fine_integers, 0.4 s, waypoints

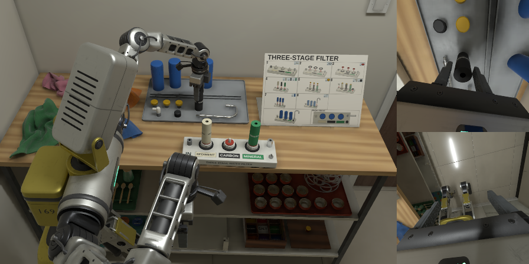R 309 -144 1113, 0 0 -100, 0 -100 0, 110. L 339 610 936, 0 0 -100, 33 94 -1, 48. Base. Camera 343 -675 1938, 0 72 -69, 100 1 1
30907,-14356,111258,-31399,-1,7,11000,33896,60996,93621,-5237,-30941,73,4833,0,0,0

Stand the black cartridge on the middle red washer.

30909,-14354,111244,-31402,-4,9,11000,33962,61043,91058,-5251,-30979,-36,4833,64,0,0
